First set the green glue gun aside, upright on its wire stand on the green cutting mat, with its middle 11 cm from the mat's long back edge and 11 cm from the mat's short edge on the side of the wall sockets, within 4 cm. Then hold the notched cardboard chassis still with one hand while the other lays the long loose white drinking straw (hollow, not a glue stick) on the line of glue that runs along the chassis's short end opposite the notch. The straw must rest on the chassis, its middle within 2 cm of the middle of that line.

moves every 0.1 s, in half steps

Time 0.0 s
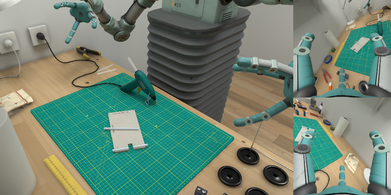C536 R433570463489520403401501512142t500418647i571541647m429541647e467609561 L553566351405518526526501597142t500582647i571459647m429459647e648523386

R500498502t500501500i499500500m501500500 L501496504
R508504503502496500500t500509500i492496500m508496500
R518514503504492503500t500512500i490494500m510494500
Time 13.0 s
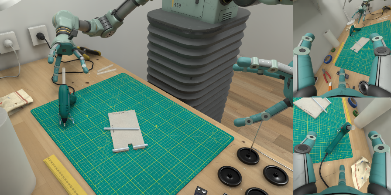C536 R426605438516553417404488475142t500421648i570540647m430540647e450598545 L553566351405518526526500597142t500582647i571459647m429459647e648522386

hold
Rt500499500
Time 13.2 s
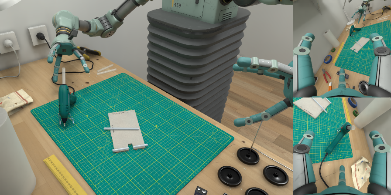C536 R426605438516553417404488475142t500417646i571541647m429541647e450598545 L553566351405518526526500597142t500582647i571459647m429459647e648522386

R503496505500502498500t500508500i496497500m505497500 Lt500496500i496502500m504502500
R511496508503506496500t500513500i489494500m511494500 Lt500491503i488507504m512507504
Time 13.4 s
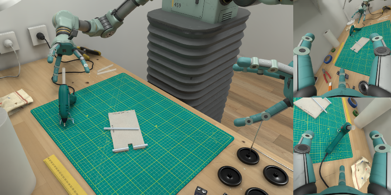C536 R426605438516553417404489475142t500419647i570540647m430540647e450598545 L553566351405518526526500597142t500581647i570459647m430459647e648522386

R523496516507514493500t500512500i490494500m510494500 Lt500497500i497502500m503501500
R538498525512524490500t500509500i490495500m510494500 Lt500490502i488507503m512507503
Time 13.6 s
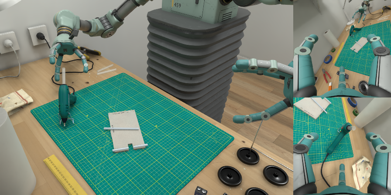C536 R427605439514554417403490477126t500429647i562536647m439535647e450598546 L553566351405518526526500597133t500576648i564463649m436463649e648522386

R551498531515532486500t500506500i490494500m510494500 Lt500481503i476514503m524514503
R560496531517536483500t500505500i490494500m510494500 Lt500499500i497502500m503502500
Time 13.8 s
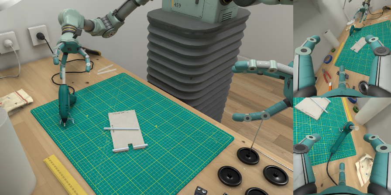C536 R430605441509557418401494485115t500433647i557533647m444532647e452599548 L553566351405518526526500597115t500568649i556468650m444468650e648522386

R562496527518540481500t500505500i490494500m510494500e518516511 Lt500510497i512493496m488493496
R562498517520540479500t500507500i490494500m510494500e514514492
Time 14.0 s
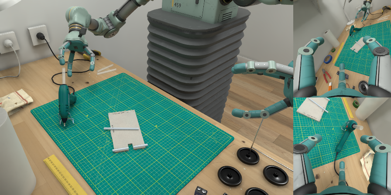C536 R435605443504561421400500495104t500436647i550529647m450529647e453600550 L553566351405518526526500597118t500571649i556468650m444467650e648522386

R560500507520542479500t500508500i490494500m510494500 Lm489494497
R558500494520542479500t500508500i490494499m510494498
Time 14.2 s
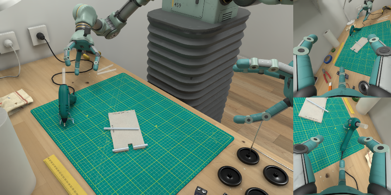C536 R440605444499565424400505506091t500441647i544526647m456525647e454601549 L553566351405518526526500597138t500578647i566462647m434462647e648522386

R551500487518540481500t500509500i490494495m510494494e486494455
R535500486513528486500t500509500i490494491m510494490e482490464 Le506518501
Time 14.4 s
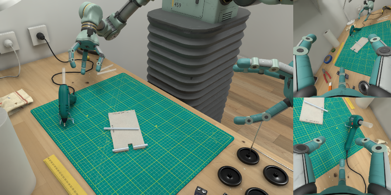C536 R444606443494569428402510518078t500446647i538522645m463521645e454602546 L553566351405518526526500597140t500578646i567461646m433461647e648522386

Rt500509500i489494487m511494488 Le509524504
R506498499t500511494i490494490m510494491 Le511532504
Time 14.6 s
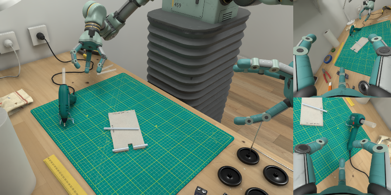C536 R446606442492571430404512524063t500452647i531518638m470517637e452601543 L553566351405518526526500597140t500578646i567461646m433461647e648524386

R502496502500502500500t500512491i491495495m510495496 Le511534504
Rt500512488i492496498m507496498
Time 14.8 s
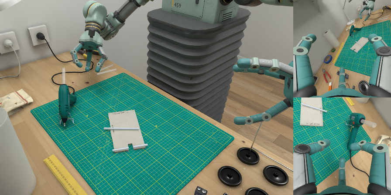C536 R446606442491572431404512525049t500460642i525515633m475514633e452600543 L553566351405518525526500597140t500578646i567461646m433461647e650526387

Rt500512491i495497500 Le509532504
Rt500509495i497498500
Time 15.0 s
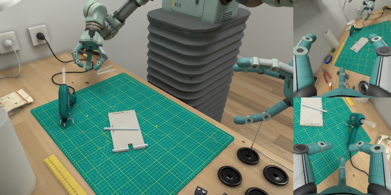C536 R446606442491572431404512525038t500468635i521512633m479512633e452600543 L553566351405518526526500597140t500578646i567461646m433461647e650527387

Rt500507498m501499500 Le506528501
Rt500505499
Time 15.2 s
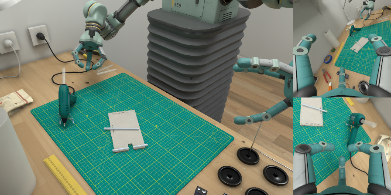C536 R446606442491572431404512525034t500473633i520512633m480512632e452600543 L553566351405518526526500597140t500578646i567461646m433461647e651529388

Rt500498501i499499499 Le504522501
Rt500499499i494496496m506496497
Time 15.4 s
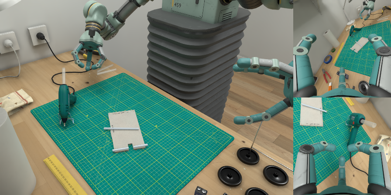C536 R446606442491572431404512525032t500474633i520511633m480511632e452600543 L553566351405518526526500597140t500578646i567461646m433461647e651530388

Rt500503499i500500499m501500500e499502496 Le504522501
Ri501501501m499501501
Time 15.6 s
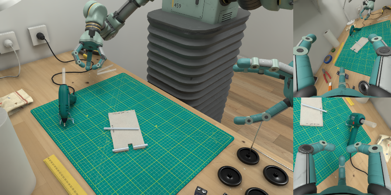C536 R446606442491571431404512525028t500473633i517509631m483510631e452601543 L553566351405518526526500597140t500578646i567461646m433461647e652532388

hold
Rt500501500e502500498 Le500516500
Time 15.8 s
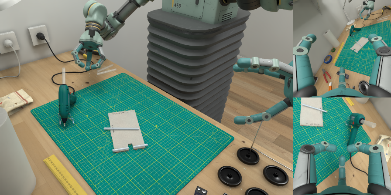C536 R446606442491571431404512525029t500477632i519511632m481511633e452601543 L553566351405518526526501597140t500578646i567461646m433461647e652533388

hold
hold
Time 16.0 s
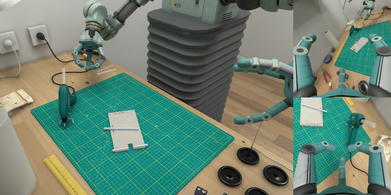C536 R446606442491572431404512525030t500477632i520511633m480512633e452601543 L553566351405518526526500597140t500578646i567461646m433461647e652534389

Re500498498 L500498502e500516500
Le500514500
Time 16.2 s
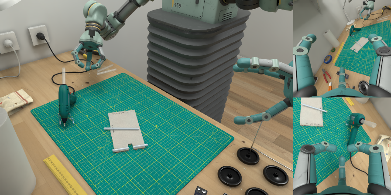C536 R446606442491571431404512525030t500477632i520511633m480512633e452601543 L553566351405518526526500597140t500578646i567461646m433461647e652534389

hold
Re501500496 Le500516500
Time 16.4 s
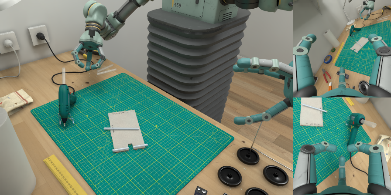C536 R446606442491572431404512525030t500477632i520511633m480512633e452600543 L553566351405518526526501597140t500578646i567461646m433461647e653535389

hold
hold
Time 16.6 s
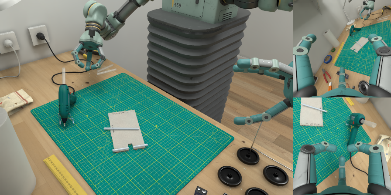C536 R446606442491572431404512525030t500477632i520511633m480512633e452600543 L553566351405518526526500597140t500578646i567461646m433461647e653536389

Re501500496 Le500514500
hold
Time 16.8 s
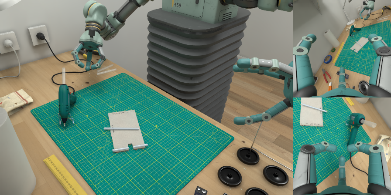C536 R446606442491572431404512525030t500477632i520511633m480512633e452600543 L553566351405518526526500597140t500578646i567461646m433461647e653537389

hold
Re500502498 Le500514500
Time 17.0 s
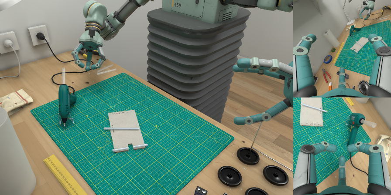C536 R446606442491572431404512525030t500477632i520511633m480512633e452600543 L553566351405518526526501597140t500578646i567461646m433461647e653538389

hold
R504498499500502498500e486486498 L497498504498500500500
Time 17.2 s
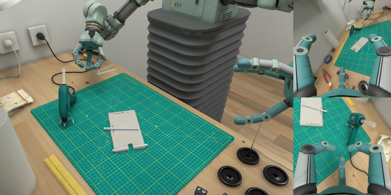C536 R446606442491572431404512525030t500477632i520511633m480512633e452601543 L553566351405518525526501597140t500578646i567461646m433461647e653539389

R517498485505512495500e451446491 L491504506496500497500e496510497
R527500472510520490500e414400479 L484510509492498497500
